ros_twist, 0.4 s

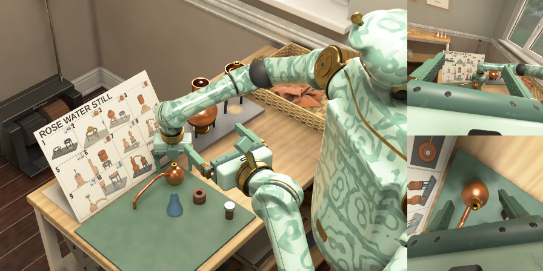R 407 -484 68, -2 -2 -100, -98 21 1, 86. L 396 -43 544, 31 -95 -7, -95 -31 2, 110. Base. Camera 626 830 1319, -18 -74 -65, -97 23 0

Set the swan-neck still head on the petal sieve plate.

right_twist: {linear: {x: -0.001, y: -0.001, z: -0.066}, angular: {x: 0.00, y: 0.00, z: 0.00}}
right_gripper: {position: 0.086}
left_twist: {linear: {x: 0.000, y: 0.000, z: 0.000}, angular: {x: 0.00, y: 0.00, z: 0.00}}
left_gripper: {position: 0.110}
cmd_vel: {linear: {x: 0.000, y: 0.000}, angular: {z: 0.000}}
